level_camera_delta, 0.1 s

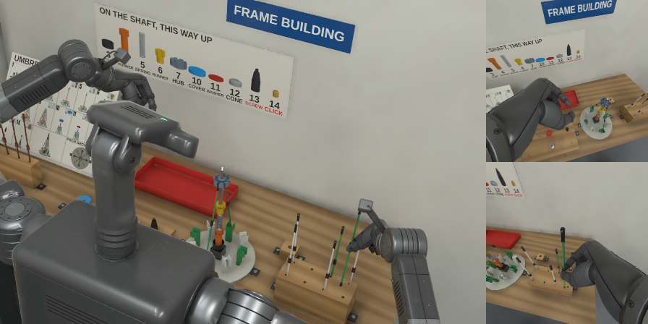R 309 978 1032, -50 81 30, 54 2 84, 0, tips 15 39 124, 16 55 126, 7 45 64, -10 42 57, -22 41 52. L -171 806 1264, 47 86 -18, -36 0 -93, 5, tips 15 -32 124, 16 -61 126, 6 -43 74, -10 -40 66, -21 -39 59. Base. Camera 1247, 4 59 80, 100 -6 0

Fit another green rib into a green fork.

R463475490500500500501t501509497i501491497m500500500r500500500l501499501 L500500500500500500501t500500500i500499500m500500500r500500500l500500500 B500500500
